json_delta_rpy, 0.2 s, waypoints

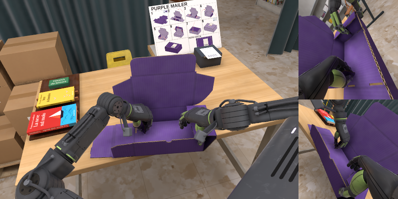R 432 81 873, 13 7 -99, 79 59 15, 70, tips 16 3 125, 21 88 125, 4 89 125, -12 90 122, -27 86 110. L 505 260 826, 20 9 -98, -42 91 0, 0, tips 17 -43 123, 24 -56 126, 4 -53 125, -12 -51 121, -25 -50 108. Base. Camera -73 186 1461, 76 5 -64, 1 -100 -6

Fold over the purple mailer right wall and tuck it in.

{"right": {"position": {"x": 1.5, "y": 1.3, "z": -2.1}, "rotation": {"roll": 0.7, "pitch": 1.9, "yaw": 2.0}, "grip": 0.50, "thumb": {"thumb_x": 0.1, "thumb_y": 10.5, "thumb_z": 0.1}, "index": {"index_x": 0.0, "index_y": -4.8, "index_z": 0.0}, "middle": {"middle_x": 0.0, "middle_y": -2.6, "middle_z": -1.0}, "ring": {"ring_x": 0.0, "ring_y": -5.3, "ring_z": 0.0}, "little": {"little_x": -0.8, "little_y": 1.1, "little_z": -1.3}}, "left": {"position": {"x": -0.8, "y": 1.5, "z": -15.2}, "rotation": {"roll": 0.5, "pitch": 1.6, "yaw": 0.0}, "thumb": {"thumb_x": 2.2, "thumb_y": -29.2, "thumb_z": -14.8}, "index": {"index_x": -4.2, "index_y": 17.6, "index_z": -7.8}, "middle": {"middle_x": 0.7, "middle_y": 8.8, "middle_z": -3.8}, "ring": {"ring_x": 0.4, "ring_y": 2.1, "ring_z": -0.8}, "little": {"little_x": -1.9, "little_y": -0.5, "little_z": 0.2}}}
